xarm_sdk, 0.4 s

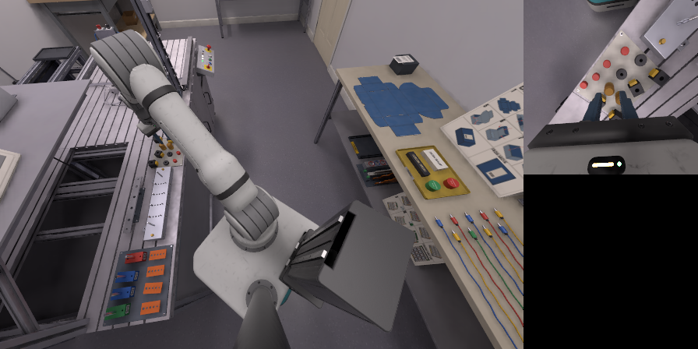R 664 -93 83, 0 0 -100, 4 100 0, 32. Base. Camera -39 96 734, 28 -40 -87, -82 -57 0
arm.set_servo_cartesian([664.3, -93.5, 83.0, 179.7, 0.0, 177.6])
arm.set_gripper_position(244)
base.move(0.0, 0.0, 0.0)

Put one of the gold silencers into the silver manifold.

arm.set_servo_cartesian([670.7, -97.5, 58.1, 179.8, 0.0, 177.6])
base.move(-0.2, 0.0, 0.0)
